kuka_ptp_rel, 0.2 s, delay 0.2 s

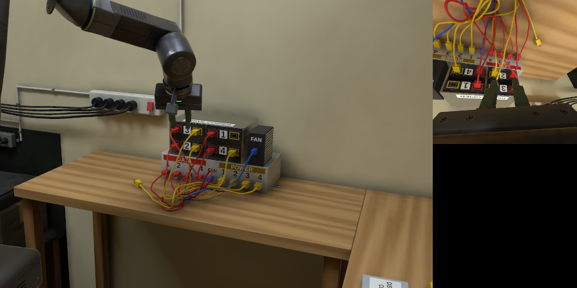R joints 45 27 79 34 57 -71, 487 -348 199, 57 11 -82, -20 98 0, 26. Torso joints 360. Camera -706 -683 494, 94 19 -27, 20 -98 2

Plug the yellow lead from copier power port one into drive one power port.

PTP_REL {A1 -2.99, A2 0.57, A3 0.92, A4 1.44, A5 2.66, A6 -6.77}
